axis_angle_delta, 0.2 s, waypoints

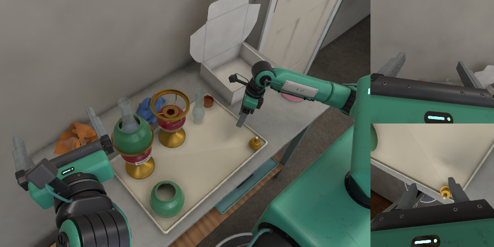R 486 -219 171, -1 33 -95, 53 -80 -28, 66. L 452 376 690, 98 -19 -7, -19 -98 2, 110. Base. Camera 103 391 1101, 44 -37 -82, -64 -77 1

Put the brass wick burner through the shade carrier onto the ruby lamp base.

right position: -6.1 -3.5 -4.4; rotation: -0.61 -0.15 0.78 26.2
left position: 0.0 0.0 0.0
base: 0.0 0.0 0.0
